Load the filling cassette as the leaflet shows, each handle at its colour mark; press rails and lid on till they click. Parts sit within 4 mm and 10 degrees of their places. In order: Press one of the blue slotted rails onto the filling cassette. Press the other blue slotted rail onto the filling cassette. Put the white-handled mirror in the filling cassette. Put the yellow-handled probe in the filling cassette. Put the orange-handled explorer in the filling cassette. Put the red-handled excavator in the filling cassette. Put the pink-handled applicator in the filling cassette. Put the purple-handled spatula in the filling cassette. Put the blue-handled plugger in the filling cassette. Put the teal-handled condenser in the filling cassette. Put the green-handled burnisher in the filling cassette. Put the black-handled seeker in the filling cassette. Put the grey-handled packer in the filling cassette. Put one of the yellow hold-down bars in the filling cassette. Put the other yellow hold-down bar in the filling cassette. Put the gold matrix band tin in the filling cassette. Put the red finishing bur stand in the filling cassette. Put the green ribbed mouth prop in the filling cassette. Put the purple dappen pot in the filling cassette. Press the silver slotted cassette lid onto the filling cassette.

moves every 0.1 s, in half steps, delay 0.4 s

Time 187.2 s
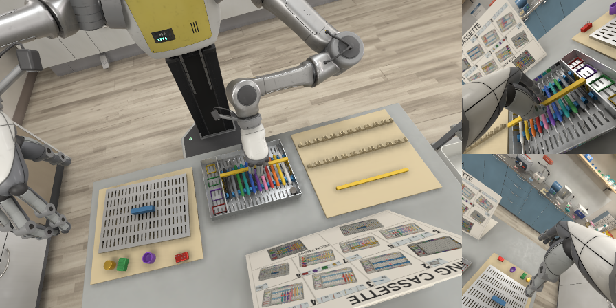C560 R418581282500600500522500403104t509490633i525612635m507613635r489613631e336554343 L493665330500600500476500597006t517461635i526440636m507439635r489454561e561628402

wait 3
L501500504497498505500
L501502504495496509500
L503508504
L505516503
L500518502501500496500
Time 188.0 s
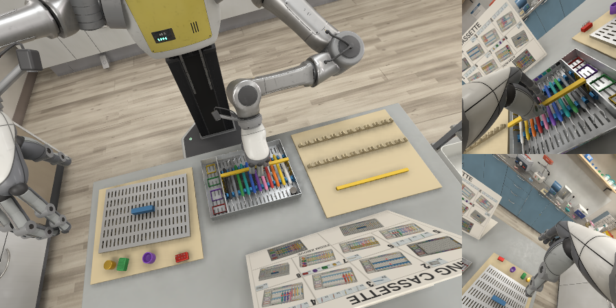C560 R418581282500600500522500403104t509490633i525612635m507613635r489613631e336554343 L493665330499600499476500597006t517461635i526440636m507439635r489454561e562629403

L498514500501500492500t501493498i499504499m500502499
L498510500501500494500t500498500i500501500m500501500
L498506502t500501500i500499500m500499500
hold
L498498502t500501500m500499500
